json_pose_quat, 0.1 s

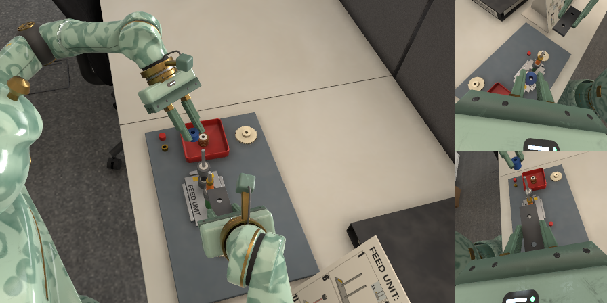R 473 -97 197, 23 67 -71, 95 -33 0, 35. L 526 90 197, 8 -70 -71, -99 -11 -1, 22. Camera 264 -371 866, 35 46 -81, 82 -57 3
{"right": {"position": [0.473, -0.097, 0.197], "rotation": [0.222, -0.752, -0.536, -0.313], "gripper": 0.035}, "left": {"position": [0.526, 0.090, 0.197], "rotation": [0.252, 0.687, -0.618, 0.288], "gripper": 0.022}}

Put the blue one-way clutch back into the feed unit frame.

{"right": {"position": [0.473, -0.098, 0.197], "gripper": 0.000}, "left": {"position": [0.527, 0.085, 0.197], "gripper": 0.000}}
